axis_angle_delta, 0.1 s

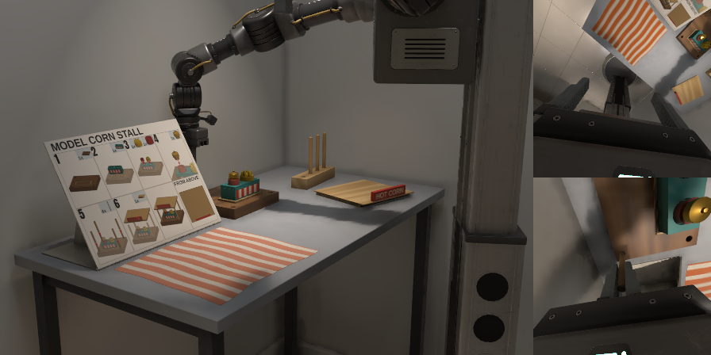R 631 -349 114, 0 0 -100, -90 43 0, 11. L 311 57 545, 0 0 -100, 0 -100 0, 110. Base. Camera 144 1375 519, 15 -96 -23, -99 -15 0

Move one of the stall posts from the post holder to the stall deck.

right position: 0.0 -0.1 -0.1; rotation: -0.89 -0.39 -0.23 0.2; gripper: 2.6
left position: 0.0 -0.1 0.0
